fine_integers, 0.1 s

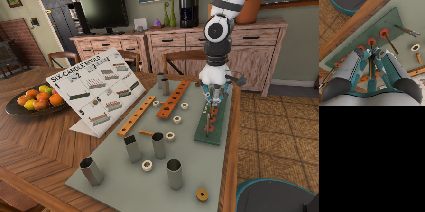R 422 27 115, 0 1 -100, 98 19 0, 0, tips 0 -8 147, 7 -3 147, 4 5 150, -5 7 147, -8 -3 151. Base. Camera 275 525 455, 52 -64 -56, -82 -56 -12
42177,2704,11507,-20008,-24174,-62,0,0,-833,14695,712,-280,14712,437,492,15030,-473,681,14748,-774,-304,15089,0,0,0

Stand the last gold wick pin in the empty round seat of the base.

42158,2746,10959,-20022,-24177,-13,0,0,-380,14428,62,-62,14338,-243,-378,14551,-118,179,14395,335,196,14498,-14,-16,-1
